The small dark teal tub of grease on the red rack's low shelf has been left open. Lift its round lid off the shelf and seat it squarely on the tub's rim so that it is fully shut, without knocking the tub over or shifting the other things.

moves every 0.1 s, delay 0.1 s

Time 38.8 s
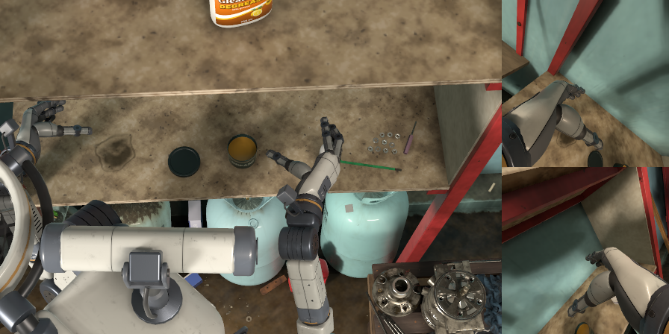C568 R523858410460537584587486547096t515488623i521606624m504606625r487607622l472604602e532899318 L411881435581536546556471423096t515512623i521394624m504394625r487393622l472396602e410906351

hold
Rm500498500
Ri498500500m500481499r500489501l500498501
Ri496500500m500456485r500458494l502476507
Ri495500500m502445462r502437467l506446496
Rm502458456r503449447l507439468
Ri498500500m502482468r502476456l505461455
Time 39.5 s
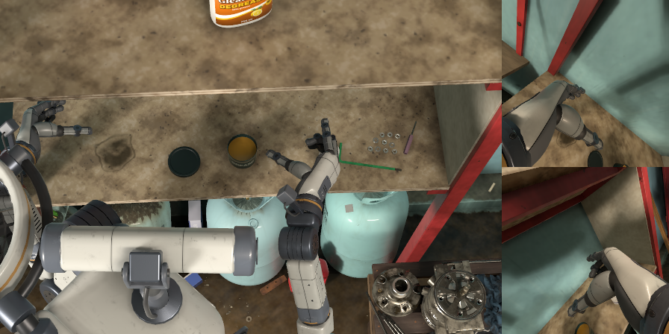C568 R523858410460537584587486547073t515488623i516605624m505548591r489543591l477550598e532899318 L411881435581536546556471423096t515512623i521394624m504394625r487393622l472396602e410906351

Rr501496479l501489465
Rm500499494l500501483
Rt500501500i500499500m500500496r500501495
R495504501499499499500t500505501i500496501l501500497e503499499
R487509502497498498500t500506501i500495501e507496499
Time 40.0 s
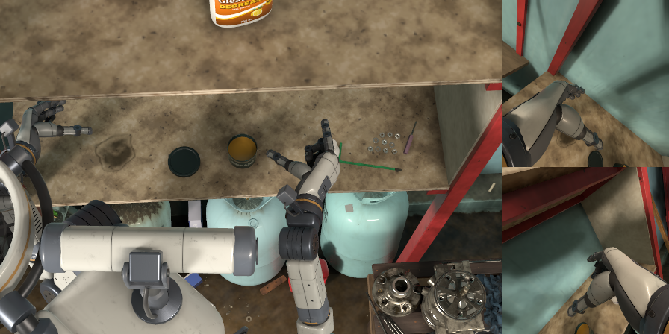C568 R522859410460538583587486548069t515490623i516603624m506544575r490540567l479539560e532899318 L411881435581536546556471423096t515512623i521394624m504394625r487393622l472396602e410906351

R476517504494496497500t500507502i500493502m500500499l500500499e512493500
R467525505492495497500t500502501i500498501e508494504
R463529505491494496500e505494507
R462530506490493495500e501495510
R463532506490494495500e494498512
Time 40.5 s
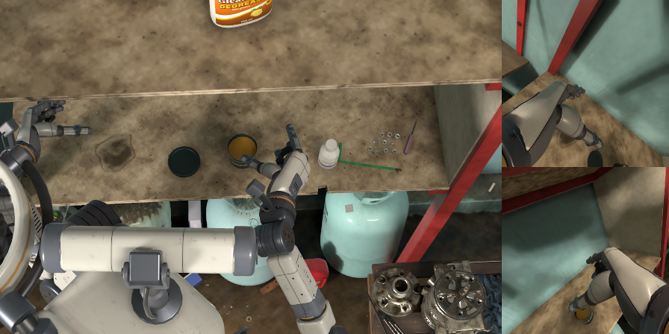C568 R505873412456553573581488558063t515494625i516600626m506544574r490540566l478539560e536896320 L411881435581536546556471423096t515512623i521394624m504394625r487393622l472396602e410906351

R464532507490494496500
R466533507490493496500
R466535507490493495500
R468536507491494495500
R470538507491494495500
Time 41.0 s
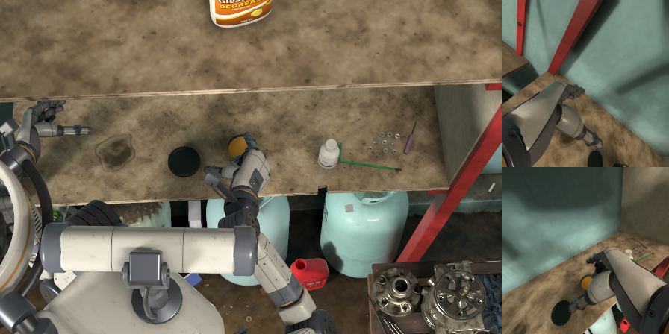C568 R486892416454568556572493569063t515494625i516600626m506544574r490540566l478539560e527898326 L411881435581536546556471423096t515512623i521394624m504394625r487393622l472396602e410906351

R474538507490493496500e489500509
R480536507490494496500e493497510
R486531507492495496500
R491524505494496497500
R495514502496497498500
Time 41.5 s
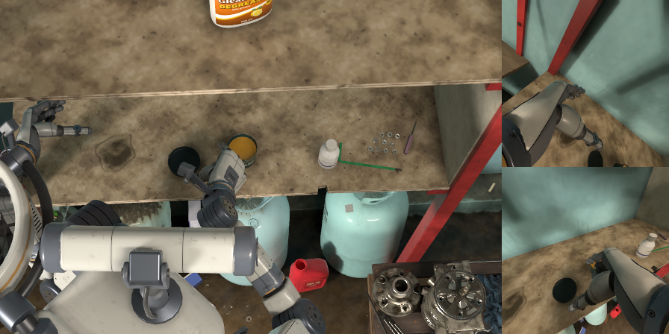C568 R476911419454579540565499576063t515494625i516600626m506544574r490540566l478539560e523898331 L410881435581536546556471423096t515512623i521394624m504394625r487393622l472396602e410906351

R499505501
hold
R500500500
hold
R492505505e499496507
R481512514e495491517
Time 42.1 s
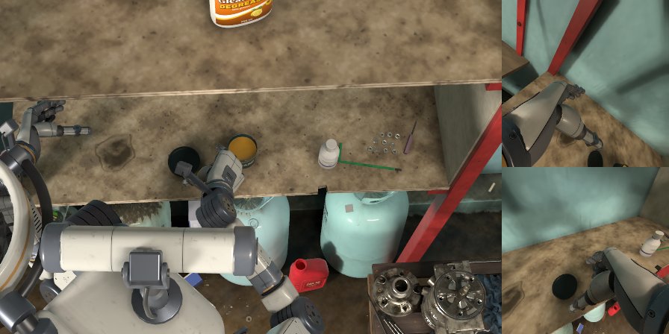C568 R475912419454580538564500577063t515494625i516600626m506544574r490540566l478539560e522897332 L411881435581536546556471423096t515512623i521394624m504394625r487393622l472396602e410906351

R475522518e493487522
R476530517e494485522
R483531512e496487517
R492526506e497495508
R498517502e498500501
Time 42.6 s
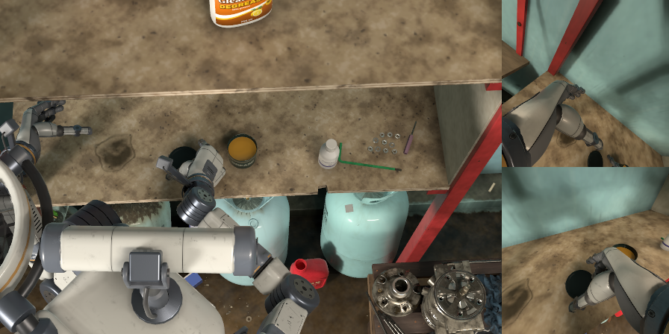C568 R465926427454580538564500577063t515494625i516600626m506544574r490540566l478539560e519891341 L411881435581536546556471423096t515512623i521394624m504394625r487393622l472396602e410906351

hold
Ri499500500
Rt499501500
R500501500t500506501i500494501m500500498r500500498l501500499
R500503500t499511502i500489502m500500497r500500497l501500497
R500505500t499513502i500488502m500500497
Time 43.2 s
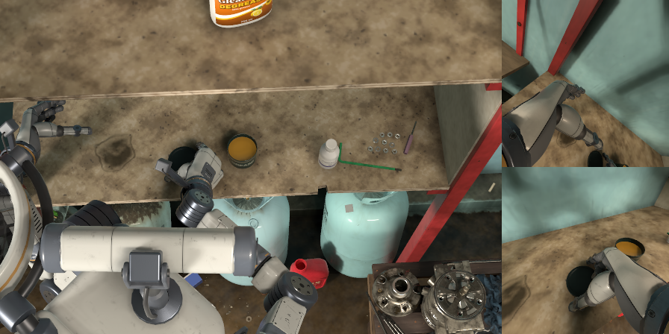C568 R465928428454580538564500577058t516497625i516596626m506544572r490540564l479539558e519891341 L411881435581536546556471423096t515512623i521394624m504394625r487393622l472396602e410906351

R500500500m500500497r500500497l501500497
Rm500500497r500500497
Rm500500497l501500498
Rt499504500m500500497r500500497l500500498
Rm500500497l500500498
Rm500500497r500501497l500500498
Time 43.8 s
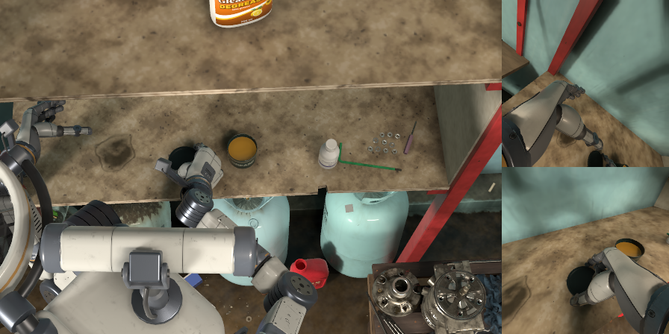C568 R465928428454580538564500577048t516504626i515590627m506544567r490540559l479540554e519891341 L411881435581536546556471423096t515512623i521394624m504394625r487393622l472396602e410906351

Rt499496499i500504499m501500497r500501497l500501498
R500503500t499493499i500506499m500501499r500501499l500501499
Rm500500502r500501502l500501501
Rt498493499i499505499m500500505r500500504l500500503
Rt498498499i499501499m500499506r500500505l500499504
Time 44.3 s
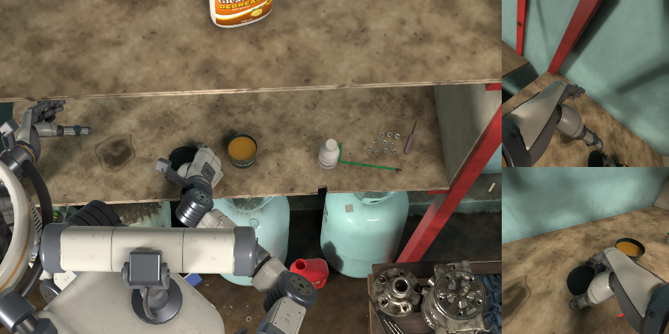C568 R464928428454580538564500577058t517497625i516596627m506544567r490541560l478541554e519891341 L411881435581536546556471423096t515512623i521394624m504394625r487393622l472396602e410906351

Rt499504500i500496500m500500503r500500502
Rt499507501i500494501m500500499r499501499l500500499
Rt499510501i500491501m500500497r500500497l501501498
Rt499512501i500489501m500500497r500500497l501501498
R501499500m500500497r500501497l501501498
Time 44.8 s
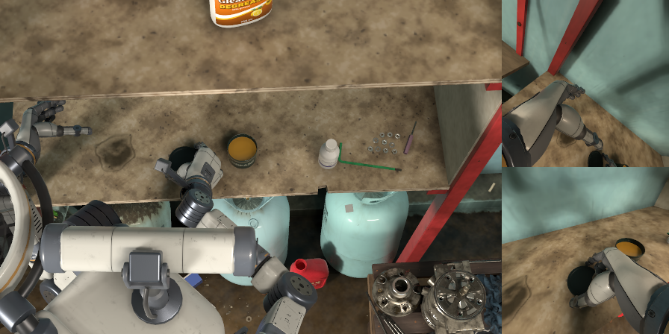C568 R464928428454580538564500577049t517503626i516591627m506544567r490541560l479540554e519891341 L411881435581536546556471423096t515512623i521394624m504394625r487393622l472396602e410906351

R501491499499502500500t499508500i500492500m500500497r500501497l500501498
R503479499500504500500t499507500m500500497l500500498
R505467499500505500500i500493500m500501498r500501498l500501498e507488510
R512464498500506500500t501508500i500492500m500501498e516478514
R522469497500506500500t501509500e524476511
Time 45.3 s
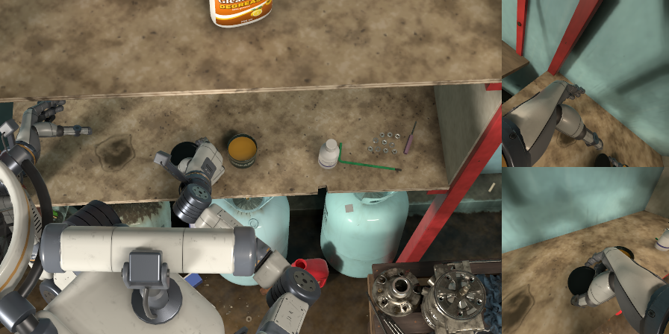C568 R467915427457580541569500572047t516505626i516589626m506545563r490543556l478542551e523886345 L410881435581536546556471423096t515512623i521394624m504394625r487393622l472396602e410906351

R531478496500506500500i500492500e527482502
R538490495500506500500i500491500e528489494
R538500495500506500500e525494489
R533505496500506500500
R527506497500506500500
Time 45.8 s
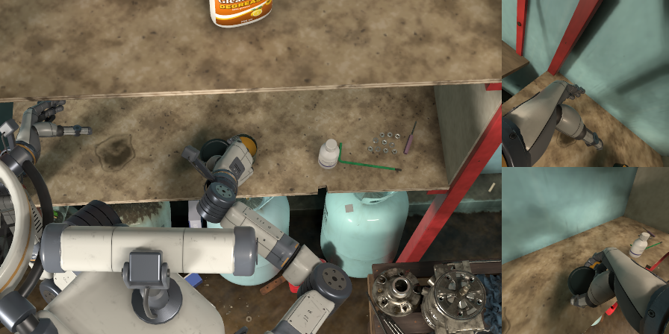C568 R486911424462580546577500564046t516505626i515588626m506545563r490543556l478542551e536881341 L411881435581536546556471423096t515512623i521394624m504394625r487393622l472396602e409906351

R519506497500505500500t500510499
R513504498500503500500
hold
Rt500511500i500488500
hold
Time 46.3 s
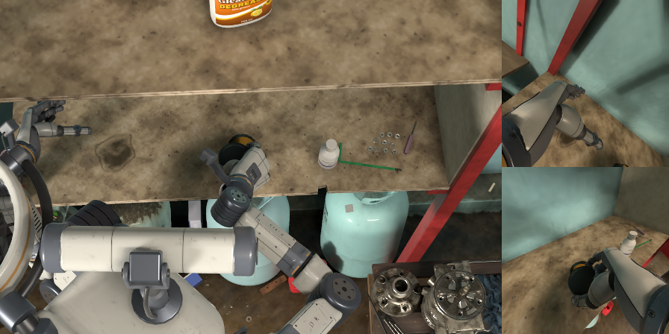C568 R492912424464580548580500560046t516506625i515589626m506545563r490543556l478542551e538882338 L411881435581536546556471423096t515512623i521394624m504394625r487393622l472396602e409906351

hold
R504502509502501498500t501512500
R507504517504501497500
R506505517506500496500
R504506513506500496500e498500502
R503506508505500497500
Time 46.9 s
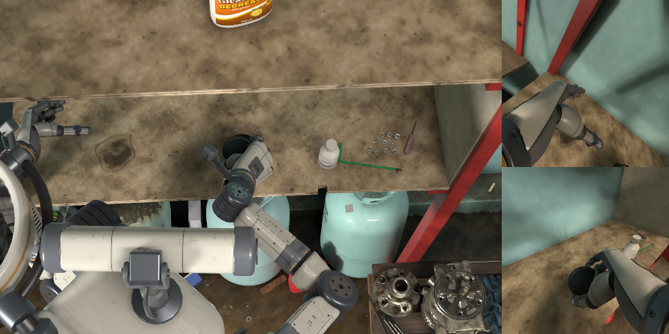C568 R495914430468579553580492559046t516505625i515588626m506545563r490543556l478542551e537882340 L411881435581536546556471423096t515512623i521394624m504394625r487393622l472396602e409906351

R502505504
R503504503
R503502504
R503502504497500502500
R501502503494500504500
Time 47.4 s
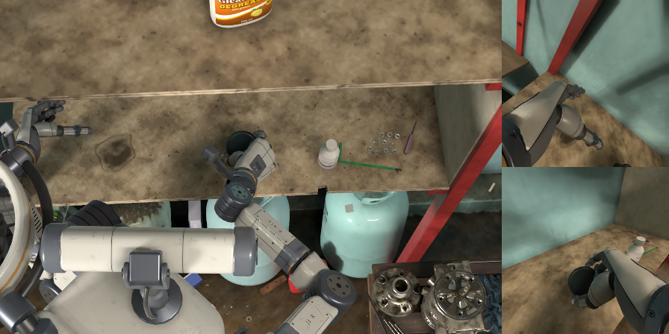C568 R496916432470578555580489559046t516505625i515588626m506545563r490543556l478542551e536882340 L411881435581536546556471423096t515512623i521394624m504394625r487393622l472396602e409906351

R501502502493500504500
R500502501494500504500
hold
hold
hold
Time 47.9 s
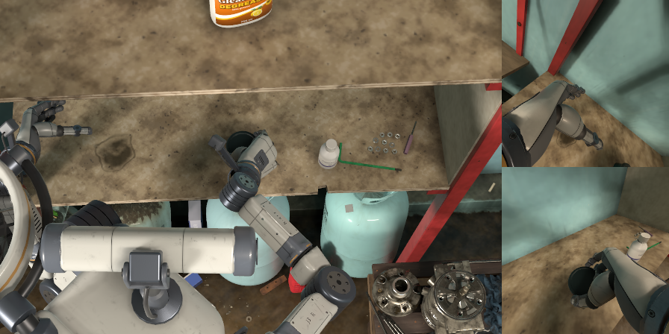C568 R496917433465580548580500559046t516505625i515588626m506545563r490543556l478542551e536881341 L411881435581536546556471423096t515512623i521394624m504394625r487393622l472396602e409906351

Rt500506500i501494500
R500501500t500499500i500499500
Rt500498500i500502500
R500500500t500496500i500504500
R500498500t500491500i500508500m500499503r500499502l500499501
R500497500i500508500m500499507r500497503l501498505
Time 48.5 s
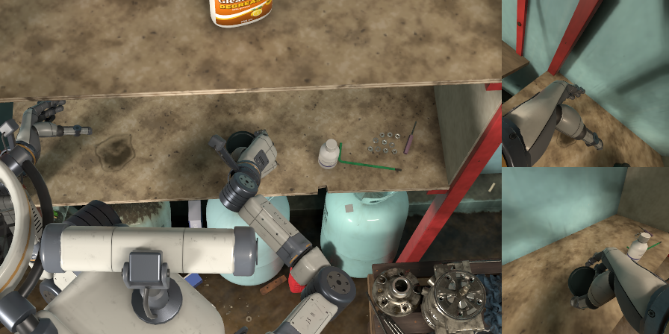C568 R496917433465580548580500559051t516502625i515592626m506545563r490543556l478542551e536881341 L411881435581536546556471423096t515512623i521394624m504394625r487393622l472396602e409906351

R500494500t499495500i500504500m500499508r500498506l500499503
R500491499i500501500m500499507l500498505
R498490497m500500505r500500503l500499504
R495492495r500500502e502495502
R489494490r500500502
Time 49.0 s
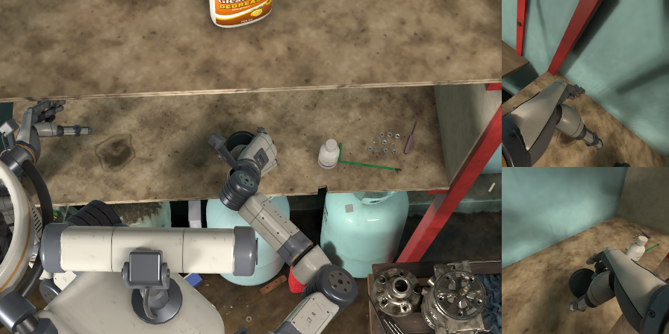C568 R496913432465580548580500559061t515495625i515599626m506543573r490540562l478539557e537879342 L411881435581536546556471423096t515512623i521394624m504394625r487393622l472396602e409906351

R484497485m500500501r500500502l500500502
R482501483r500500502
R483504485r500500502
R489506490l501500500
R494508494
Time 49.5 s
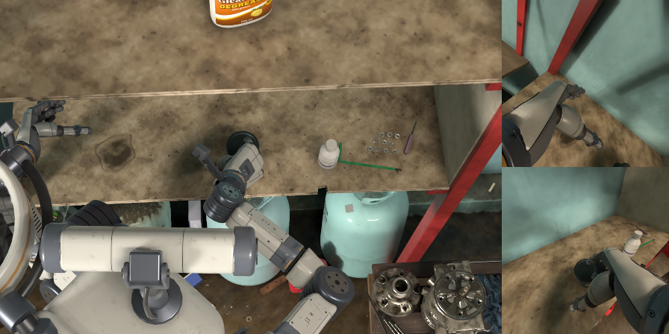C568 R487913425465580548580500559061t515495625i515599626m506543574r490540565l478539560e535882341 L411881435581536546556471423096t515512623i521394624m504394625r487393622l472396602e410906351

R498509497
R500509499
R500510499499500500500
R500513498
R500514498i498498500e500501499
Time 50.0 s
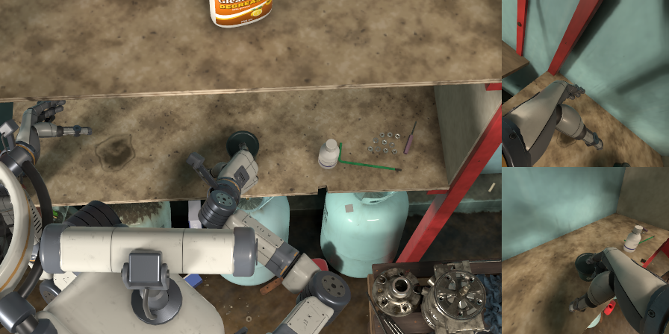C568 R486916423465580550580498559062t515495625i517601626m506543574r490540566l479539559e534884340 L410881435581536546556471423096t515512623i521394624m504394625r487393622l472396602e410906351

R500515499i497497500
Ri497494500
Ri497492500
Ri496491501
Ri495490502
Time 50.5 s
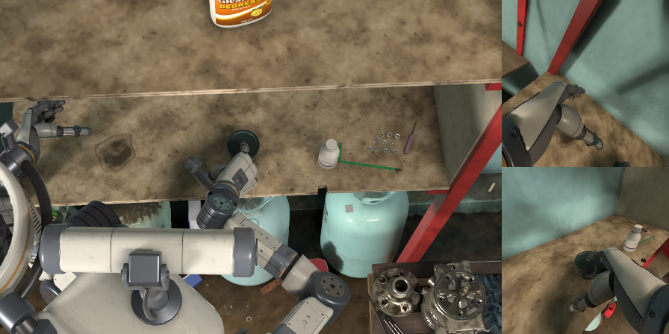C568 R486917423467579551580496559063t515495625i520604623m506543574r490540566l479539559e534884340 L410881435581536546556471423096t515512623i521394624m504394625r487393622l472396602e410906350

Ri494489502
Ri493487503
hold
Ri492486503
Ri492485502
R500515498i492485502
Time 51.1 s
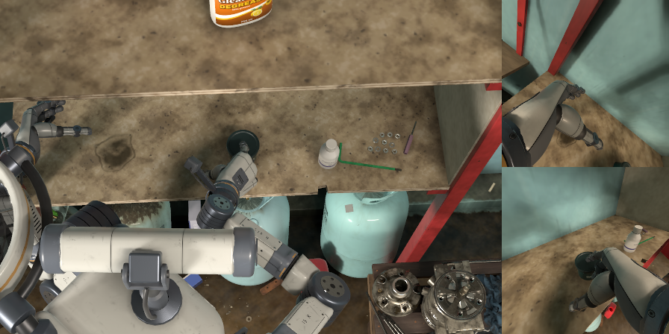C568 R486917423467579551580495560063t515495625i519603625m506543574r490540566l479539559e534884340 L410881435581536546556471423096t515512623i521394624m504394625r487393622l472396602e410906351

R500517497i492484502
R500519496i492484502
R500521496i492483502
R501501501499500500500i491482502
R501500502i491480502
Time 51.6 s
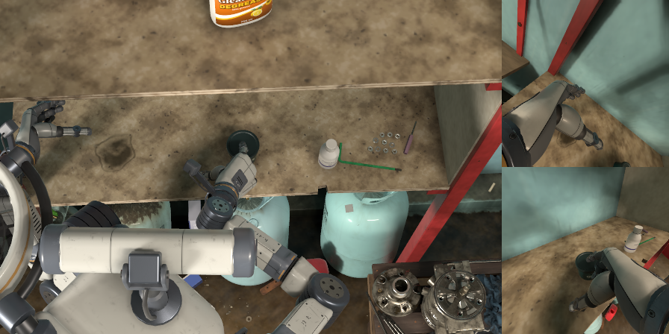C568 R486917423469578553580491560061t515495625i515599625m506543574r490540566l479539559e534885339 L410881435581536546556471423096t515512623i521394624m504394625r487393622l472396602e410906350

Ri493483501
R499505499497500503500i497489501
R499506499i497491500
Ri498493500
R499504499i498495500
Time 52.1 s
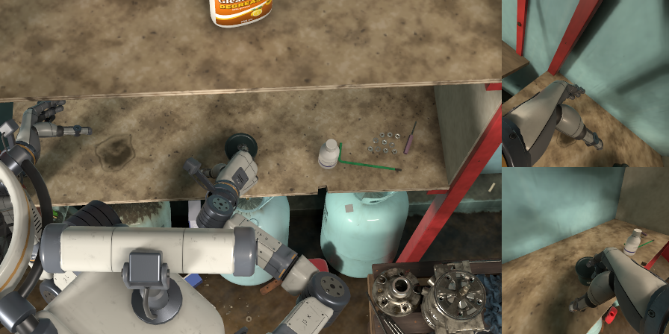C568 R486915424468578554580492559058t515495625i511592626m506543574r490540566l479539559e534884339 L411881435581536546556471423096t515512623i521394624m504394625r487393622l472396602e410906351

R499495500i498496500
R500483500i499497500
R502466498i501503500e507486507
R505457492i502508499e512482506
R510457483i503508499e516484500
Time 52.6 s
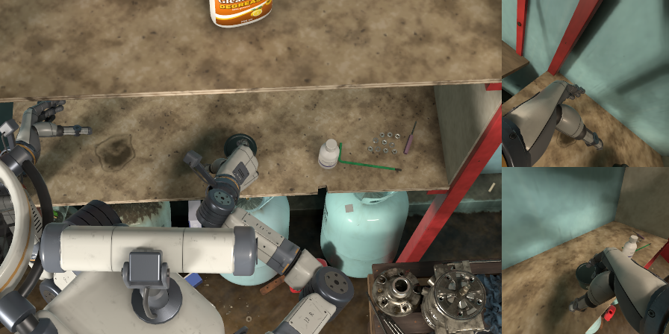C568 R487903422467579552580494560058t515495625i512593626m506543574r490540566l479539559e537879342 L411881435581536546556471423096t515512623i521394624m504394625r487393622l472396602e410906351

R514463475e518488494
R516470473i501503500e520491490
R517477474e519493487
R515484478
R511490485
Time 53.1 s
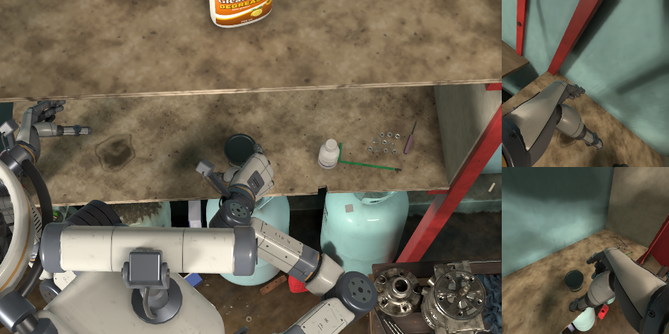C568 R495888409467579552580494560061t515495625i515599626m506543574r490540566l479539559e546875336 L411881435581536546556471423096t515512623i521394624m504394625r487393622l472396602e410906351

R505496493
hold
R500500500
hold
hold
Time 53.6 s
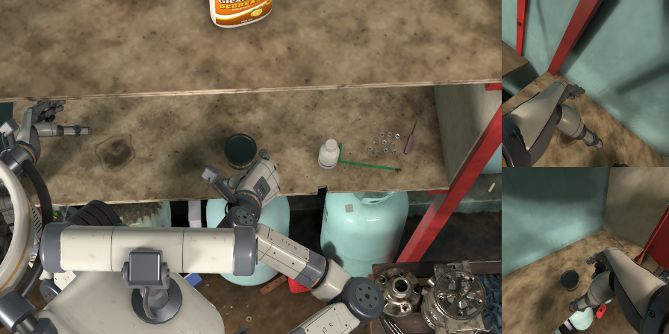C568 R496886407467579552580495560061t515495625i515599626m506543574r490540566l479539559e547874335 L411881435581536546556471423096t515512623i521394624m504394625r487393622l472396602e410906351

hold
hold
hold
hold
hold
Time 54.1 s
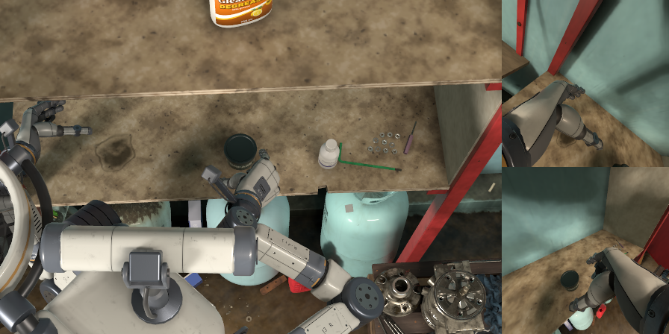C568 R496886407467579552580495560061t515495625i515599626m506543574r490540566l479539559e547874335 L411881435581536546556471423096t515512623i521394624m504394625r487393622l472396602e410906351

done
